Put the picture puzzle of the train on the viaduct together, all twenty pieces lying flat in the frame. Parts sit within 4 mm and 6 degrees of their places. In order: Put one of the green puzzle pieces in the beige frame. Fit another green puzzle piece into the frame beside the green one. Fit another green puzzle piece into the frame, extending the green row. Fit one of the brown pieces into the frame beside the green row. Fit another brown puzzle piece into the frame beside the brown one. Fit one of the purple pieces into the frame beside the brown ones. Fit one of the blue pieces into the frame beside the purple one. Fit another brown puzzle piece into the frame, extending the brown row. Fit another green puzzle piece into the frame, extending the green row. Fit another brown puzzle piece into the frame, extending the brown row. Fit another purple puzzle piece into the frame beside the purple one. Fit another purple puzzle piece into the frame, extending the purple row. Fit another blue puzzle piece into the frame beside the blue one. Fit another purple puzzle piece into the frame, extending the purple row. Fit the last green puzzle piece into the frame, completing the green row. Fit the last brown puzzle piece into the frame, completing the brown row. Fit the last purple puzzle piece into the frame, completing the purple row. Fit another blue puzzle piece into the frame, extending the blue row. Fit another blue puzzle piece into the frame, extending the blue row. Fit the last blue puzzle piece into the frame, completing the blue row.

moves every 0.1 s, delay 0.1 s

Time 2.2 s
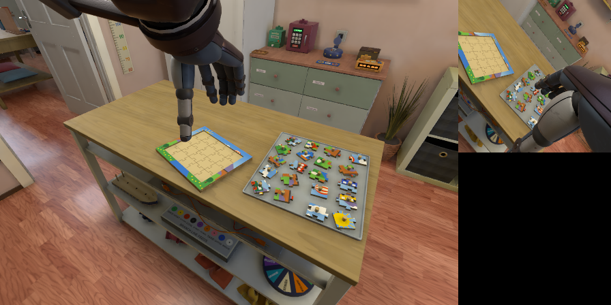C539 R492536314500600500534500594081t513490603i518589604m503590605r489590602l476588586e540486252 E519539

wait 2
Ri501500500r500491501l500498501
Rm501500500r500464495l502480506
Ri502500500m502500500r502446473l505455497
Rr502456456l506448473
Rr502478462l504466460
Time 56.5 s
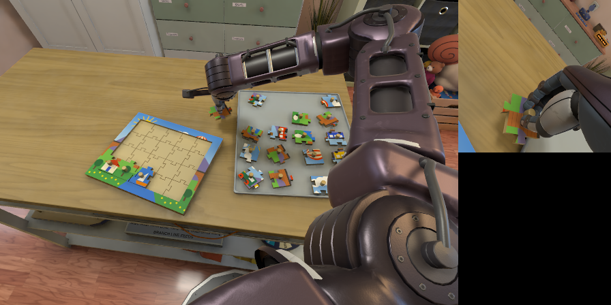C555 R492613366502600501495499600005t513529604i519547605m505546605r492534550l482534545e555545329 E466555

R442500477500482500500e462498508
R442499476500481501500e459498506
R444499477500482500500
R444499477500482500500t498505498i500499499r500501499
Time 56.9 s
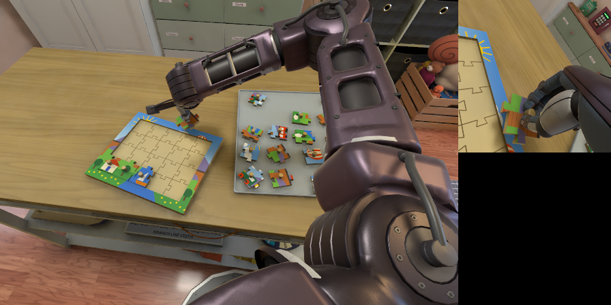C555 R468612357501600501469499595005t513529604i519547605m505546605r492534550l482534545e539544333 E466555

R443500477500482500500
R444500477500482501500e458502497
R446501478500483501500e460502495
R450502479500484501500e461504493
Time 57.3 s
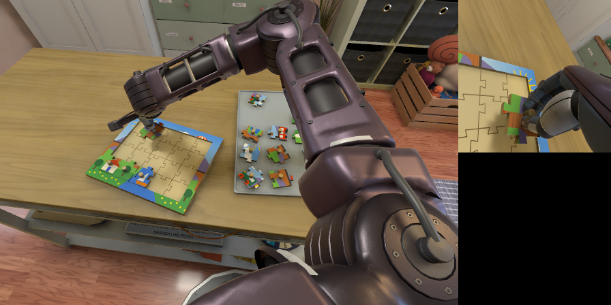C555 R443613347501600501444500583005t512529604i520547604m505546605r492535550l482534545e517545332 E466555

R458505482500486500500e466506492
R468508486501489500500e475506493
R481508492501493501500t500504499i500500501
R491508495500496501500
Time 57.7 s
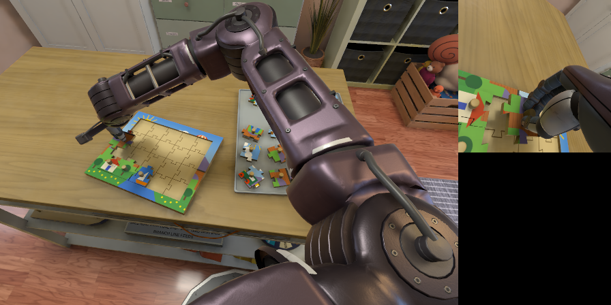C555 R428614342501600502431500572005t512529604i520547604m505546605r492535550l482534545e508546330 E466555

R497506497500498500500r500500501
R499502499i500499499l501499501
hold
hold
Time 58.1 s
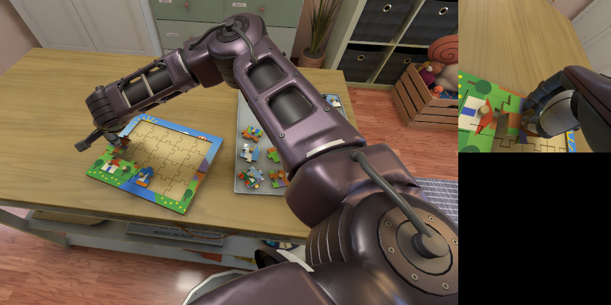C555 R425618341501600502428499569005t512529604i520548605m505546605r492535550l482534545e505549330 E466555

hold
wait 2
R501499499
hold
hold
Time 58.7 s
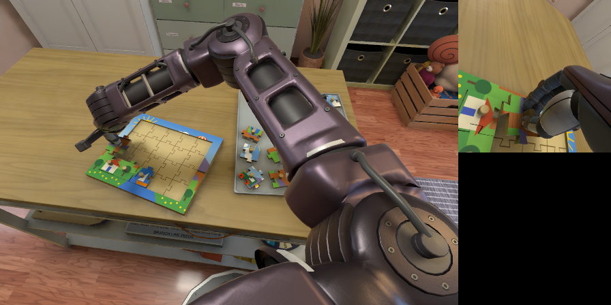C555 R426618341501600502428499569005t512529604i520548605m505546605r492535551l482533546e506549330 E466555

hold
R499499499501505499500
R499500499501510499500
R499504498500508499500
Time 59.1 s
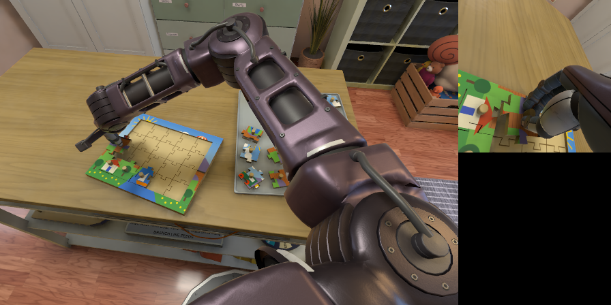C555 R426617341501600502430499571005t512529604i520548605m505546605r492535551l482533546e505549330 E466555

R499508498
R500511498
R500511499
R500509499
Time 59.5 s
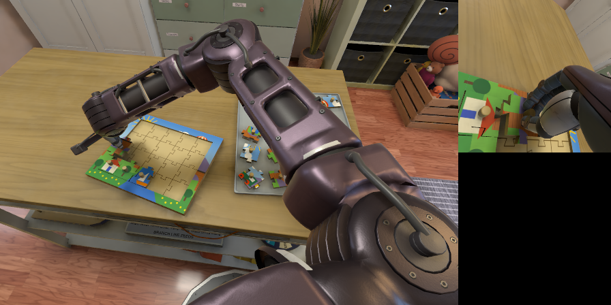C555 R426620341502600502435500576005t512529604i520548605m505546605r492535551l482533546e503551329 E466555

R500506499501500500500t501504499
R500505498
R500504498
R499504499
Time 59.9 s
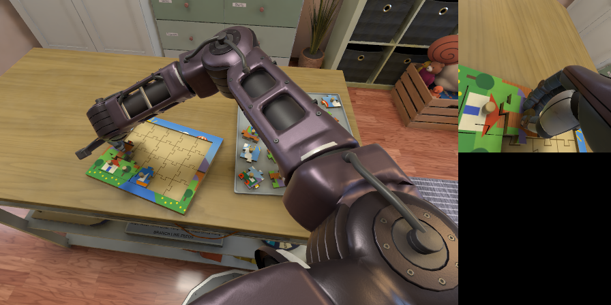C555 R426624341502600502435500576005t513529604i520548605m505546605r492535551l482533546e503553329 E466555

R499504499
hold
hold
hold
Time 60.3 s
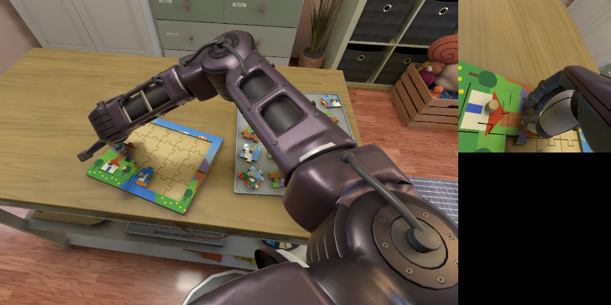C555 R426625341502600503435500576005t513529604i520548605m505546605r492535551l482533546e502554329 E466555

Rt500502499m500498499
R500498499t500499500m500499500
R500497499t500498500i500502500m500502500
R500496499t500496500i500505500m500505500
R500493498t500490500i500511501m500515500r500500501l500500501
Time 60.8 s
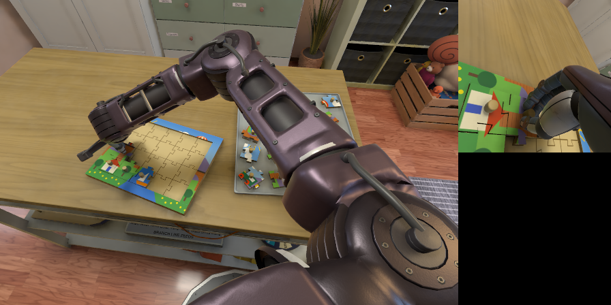C555 R426625341502600502435500576007t513527604i520548604m505546606r492535551l482533546e503554329 E466555

R501488499500501500500i500510501r500500502
R505480500500503500500i500508501m500509500l500499503e504485503
R513475501500506500500t500498500i500504500r500500502e511481504
R530476505500510500500e525481508
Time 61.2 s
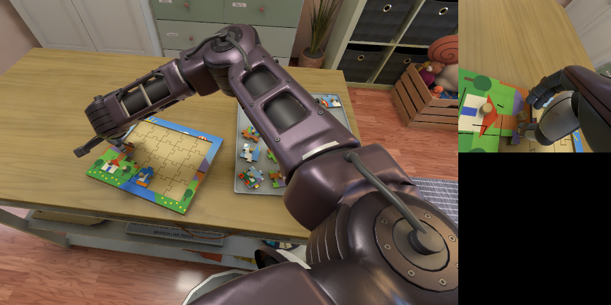C555 R426620341502600502436500577028t513519604i520559605m505560606r492535552l482533547e504551329 E466555

R545482508500513500500r500500502l500500501e537485510
R555490511500514500500l500500501e545491510
R558496511499515500500e546494507
R559498511499516500500r500499501
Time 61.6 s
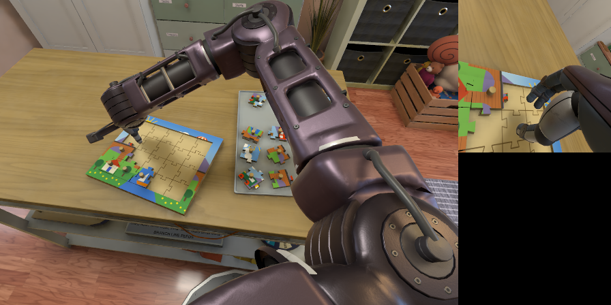C555 R445613345502600502451499587030t513518604i520561605m505561606r492535554l482533550e521545333 E466555

R560499511500516500500
R561499512500515499500
R561500512500515499500e551499496
R559500511500515500500e548499492
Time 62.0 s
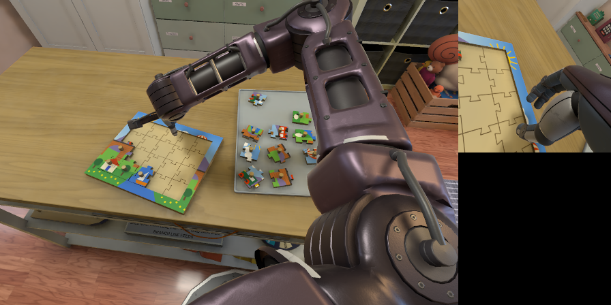C555 R466612349502600501469499595030t513518604i520561605m505561606r492534555l482532550e537544333 E466555

R559500511500516500500e550501489
R559500511500516500500e548503486
R560499512500516500500
R560501511500515499500
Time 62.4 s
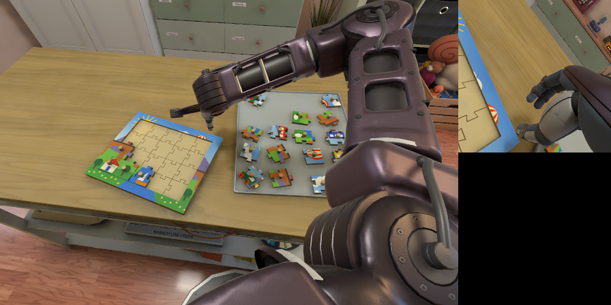C555 R490612354501600501490499600030t513518604i520561605m505561606r492534555l482532550e556545329 E466555

R560500511500515499500
R559499511500515500500
R559499512500515500500
R559500512500515500500
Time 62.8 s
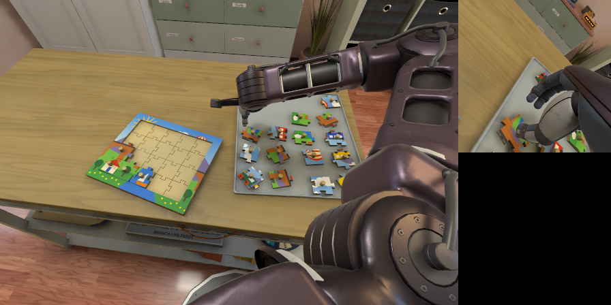C555 R515613358501600500511500599030t513518604i520561605m505561606r492534555l482532550e575548319 E466555

R559500512500516500500
R559500512500516500500
R559499512500515500500
R559499512500515500500
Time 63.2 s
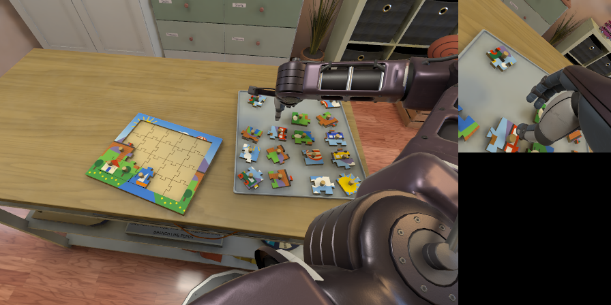C555 R539613363500600500532500595030t513518604i520561605m505561606r492534555l482532550e588551307 E466555

R559500511500515499500e516509475
R557502511501515499500
R554505511501514500500
R545509509500513500500
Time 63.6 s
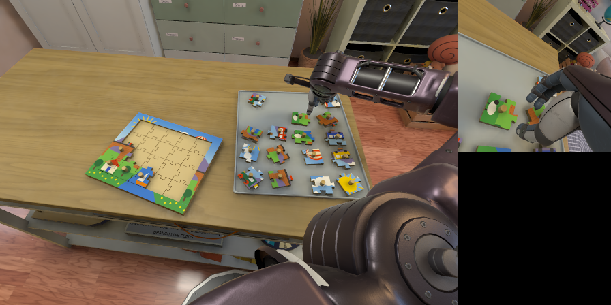C555 R563613368500600500551500586030t513518604i520561605m505561606r492534555l482532550e595554297 E466555

R534511507500510500500
R519512504501507499500
R509510502501504499500
R502506500
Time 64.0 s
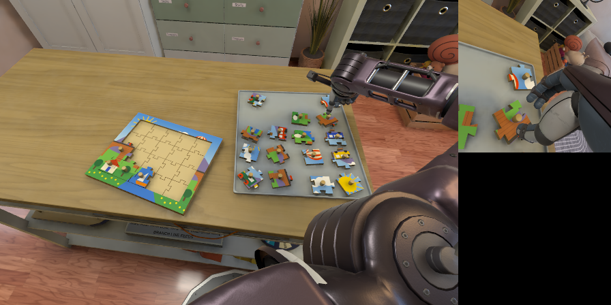C555 R578618370500600500564500577030t513518604i520561605m505561606r492534555l482532550e596555295 E466555

hold
hold
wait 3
R498500500
hold
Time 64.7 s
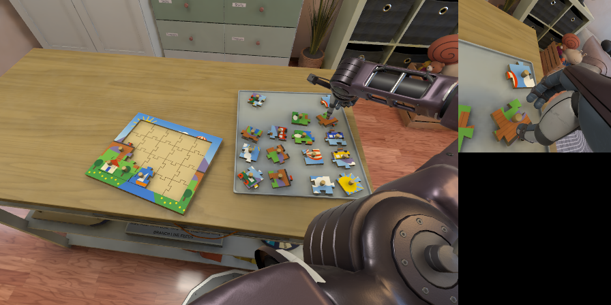C555 R579619371500600500564500577030t513518604i520561605m505561606r492534555l482532550e596555296 E466555

hold
hold
R499504500t500505500i500495500m500494500
R499510500
R499515501i500495500m500494500
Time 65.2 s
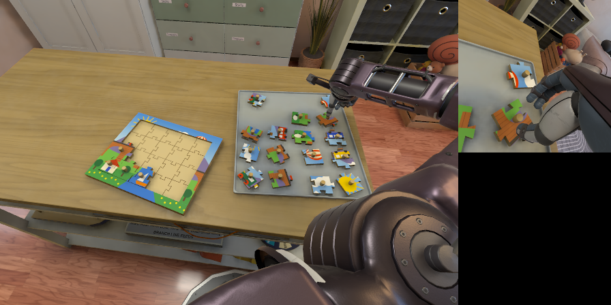C555 R578620371500600500564500577028t513519604i520560605m505560606r492534555l482532550e596554296 E466555

R498515501t500504500i500495500m500494500
R499512500t500504500i500495500m500494500
R499508499i500495500m500494500
Rt499504500i500495500
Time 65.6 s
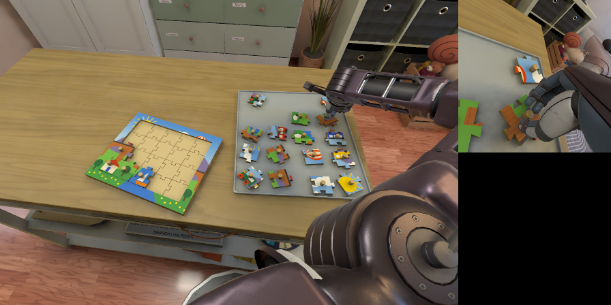C555 R578626371500600500564500577015t513525604i520553605m505551606r492534555l482532550e594554298 E466555

Rt499504500i500496500
Rt500504500i500497500
Rt500501499m500498499
Rt500505498i499498499m500496498r500500498l500501499
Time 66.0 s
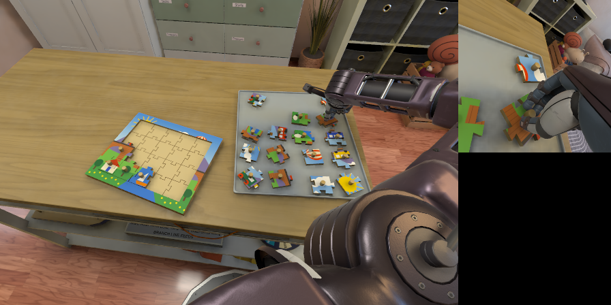C555 R578626371500600500564500577007t513528605i520548605m505548606r492534555l482532550e594554299 E466555

Rl501500498
R499497500t500506499i499498499m500496499r500500497
R499492500l501500498
R499485499t500505499r500500498l500500498
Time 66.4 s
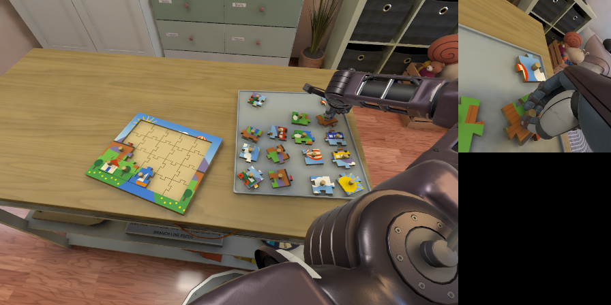C555 R578626371500600500564500577005t513529604i519547605m505547605r492534553l482533548e594554299 E466555

R499480499r500500498
R500480499
R499484500r500501498l500501499
R499491500
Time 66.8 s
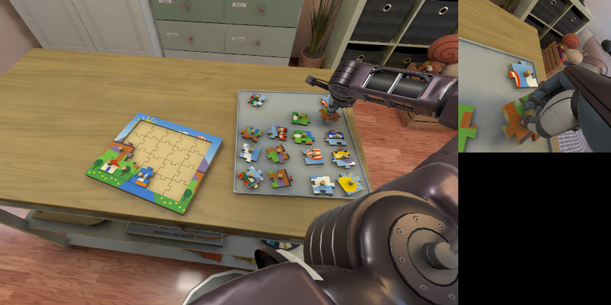C555 R578619371500600500564500577005t513529604i519547605m505547606r492534551l482533546e596554296 E466555

hold
hold
hold
R498496499500499500500
R495494499500497500500
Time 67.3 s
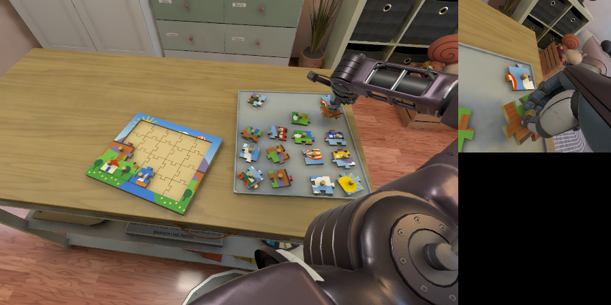C555 R578618371500600500564500577005t513529604i519547605m505547606r492535550l482534546e596554296 E466555

R489491497500494500500
R482491495500490500500
R473492492500486500500
R465493491500484500500
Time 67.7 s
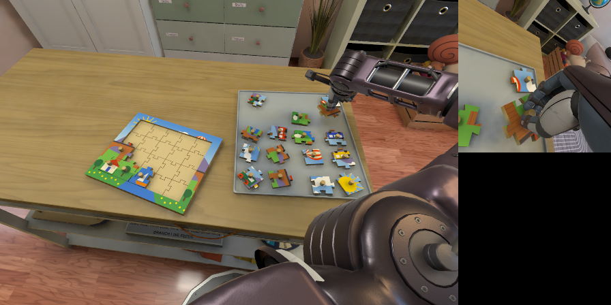C555 R574615370500600500558500581005t513529604i519547605m505547606r492535550l482534546e596554294 E466555

R459496489499481499500
R456497488499480499500
R455499488500479500500
R455499488500479500500
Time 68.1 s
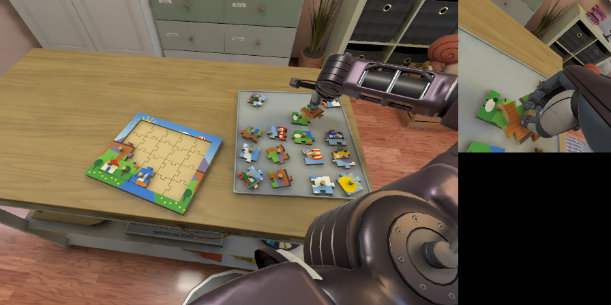C555 R559613366501600500536500593005t513529604i519547605m505547606r492535550l482534546e596554296 E466555

R455500488500479500500t498504499i500499500m500496498l500500499
R455500488499479500500
R455500488499479500500
R455499488500478500500
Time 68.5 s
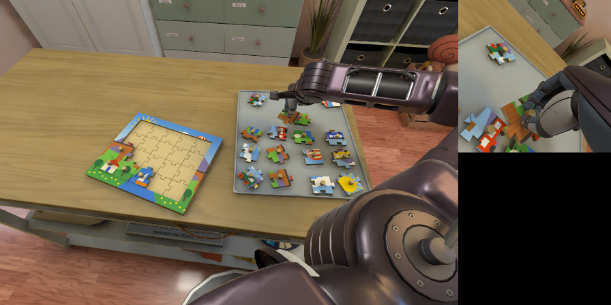C555 R541613362501600500507500600005t512529604i519547605m505547606r492535550l482534545e593553300 E466555

R455499488500479500500t499504499l500500501
R455499488500479500500r500500501
R454500488500479500500
R455500488500479500500
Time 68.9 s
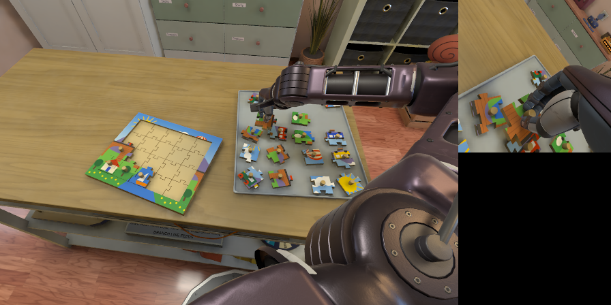C555 R523613357502600500477500597006t512529605i519547605m505547605r492535550l482534545e588552307 E466555

R455500488500479500500e479495521
R455499488500479500500e477494521
R455499488500479500500e475494521
R455500487500479500500e474496519
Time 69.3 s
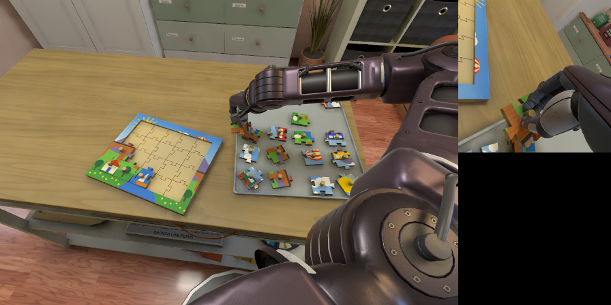C555 R505613353502600501450500587006t512529605i519547605m505547605r492535550l482534546e579551316 E466555

R455500487500479500500e471496518
R456500488500479500500e469495518
R456499488501479500500
R455499488501479500500
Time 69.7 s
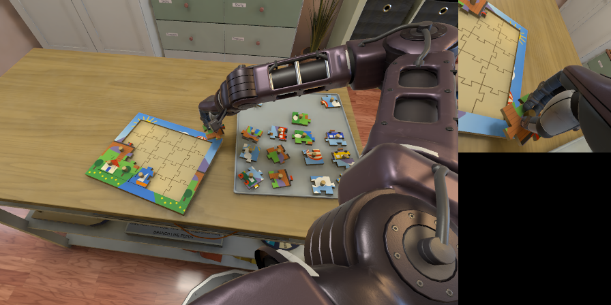C555 R487613349502600501427501568006t512529605i519547605m505547605r492535550l482534546e567548324 E466555

R455499487500479500500
R455499487500479500500
R456499488500479500500e460493511
R456500488500479500500e458493509
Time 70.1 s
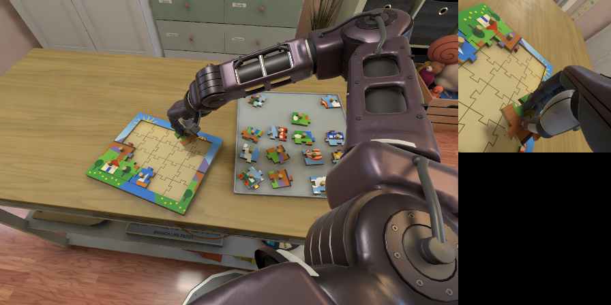C555 R467613344502600503408501540006t512528605i519547605m505547605r492535550l482534546e549546331 E466555

R456500488501479501500e459492506
R456501487501479501500t500504499m500497499e459495504
R458501488501480500500e461499502
R462503489500482500500
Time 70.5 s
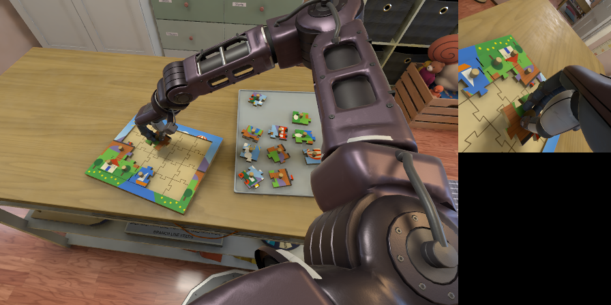C555 R451613340501600504401501515006t512528605i519547605m505547605r492535550l482534546e536543333 E466555

R469507490500484500500t500505498
R477508493500488501500m499496498
R486508495501492501500t500506498
R494507497501495500500r500500499
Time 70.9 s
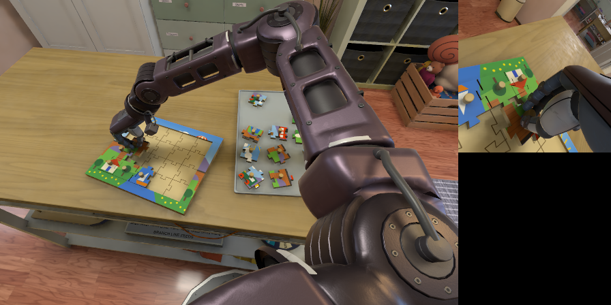C555 R439615337500600504400501493005t512529604i519547605m506547606r492535550l482534546e523547333 E466555

R498504498t500505499l501500499
R500502499500499500500
R500500499
hold
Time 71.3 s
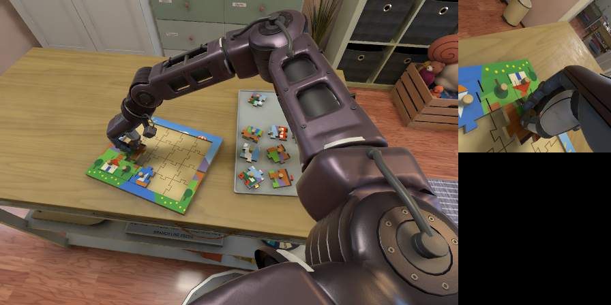C555 R437618336500600504401500489005t513529604i519547605m505547605r492535550l482534545e521549333 E466555

hold
hold
hold
R501499498
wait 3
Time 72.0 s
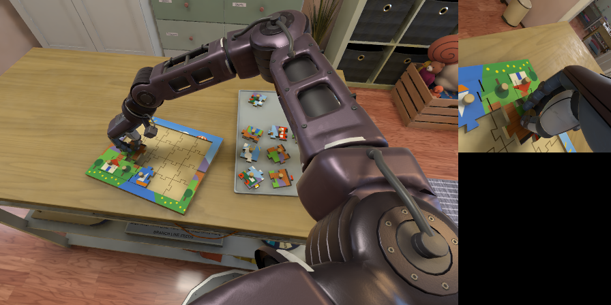C555 R437617336500600504401500489005t513529604i519547605m505547605r492535550l482534545e521549333 E466555

R500503499498500500500
R500508499496499501500
R500511500
R500510500
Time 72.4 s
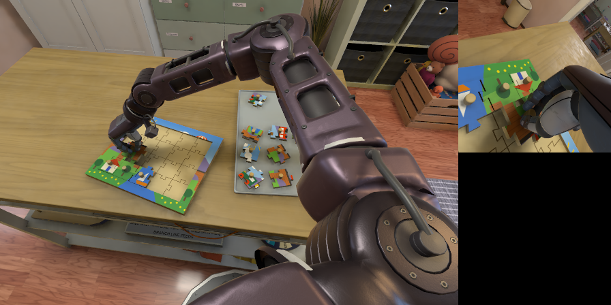C555 R437619336499600501401500488005t513529604i519547605m505547605r492535550l482534545e522551333 E466555

R500508498
R499506498500500500500
R499505499
R500504499
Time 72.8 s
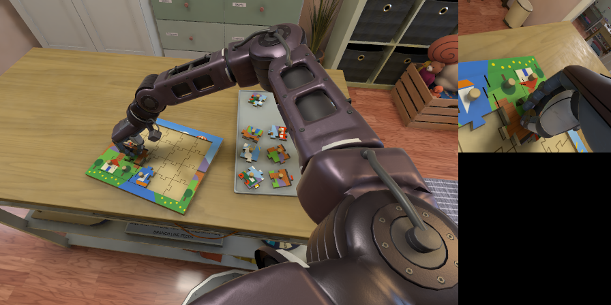C555 R437623336499600500401499488005t513529604i519547605m505547605r492535550l482534545e521554333 E466555

R500504499
R501504499500501500500e498499500
R500503499
Rt498505498
